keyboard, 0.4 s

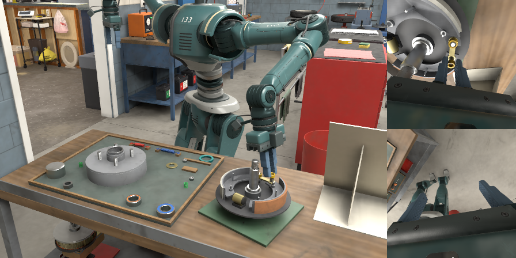R -358 256 1598, 0 100 0, -51 0 86, 110. L 209 481 847, 16 97 -18, 75 0 66, 16. Base. Camera 1444, 0 39 92, 100 0 0

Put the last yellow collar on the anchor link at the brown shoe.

L> f13 k1 x16
